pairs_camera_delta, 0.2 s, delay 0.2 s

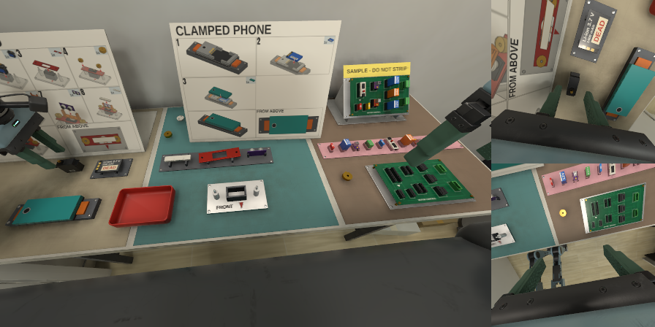R 306 -15 248, 0 56 83, 99 -8 6, 110. L -492 -18 433, 1 57 82, 16 81 -56, 43. Base. Camera 415, 0 -56 -83

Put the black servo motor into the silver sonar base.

L: position x=+2 y=+2 z=+4 rotation rx=+0.1 ry=+0.1 rz=+0.2 grip=-2 | base forward=+0 left=+0 turn_left=+0.0
